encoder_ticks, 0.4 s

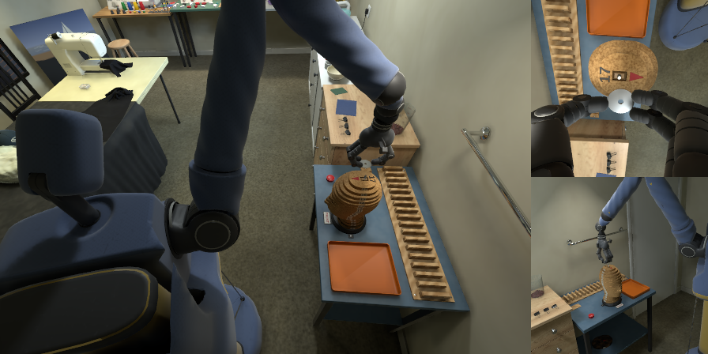R joints 155 16 99 119 29 37 44, 271 -806 352, 0 1 -100, 28 96 0, 32, tips 0 -28 159, 15 27 160, -15 27 160. Torso joints 618. Base. Camera -281 -339 1060, 63 -9 -77, -20 -98 -5
3808,2236,3176,3397,2377,2473,2551,32,0,-28,159,15,27,160,-15,27,160,618,0,0,2048

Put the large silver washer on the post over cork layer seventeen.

3802,2252,3150,3424,2380,2439,2512,17,0,-24,157,15,24,159,-15,23,159,618,0,0,2048
